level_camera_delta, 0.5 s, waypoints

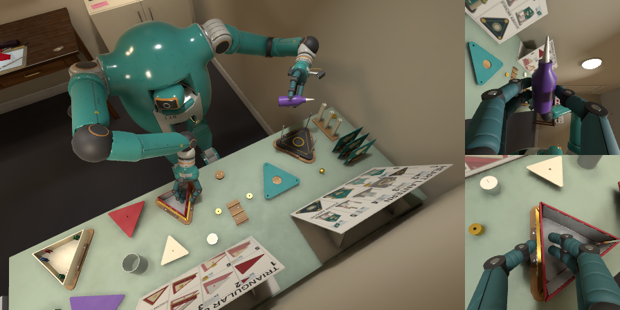R -216 848 339, -10 81 -57, -100 -9 5, 18, tips 0 -18 145, 12 17 147, -12 16 146. L 177 585 587, -35 24 -91, -25 -96 -15, 31, tips 0 26 145, 12 -22 147, -12 -23 147. Base. Camera 886, -4 85 53, 100 5 0

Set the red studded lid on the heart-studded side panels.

R493449507500500500513t500491500i500509500m500509500 L500500500500500500485t500489497i500510497m500508498 B500500500
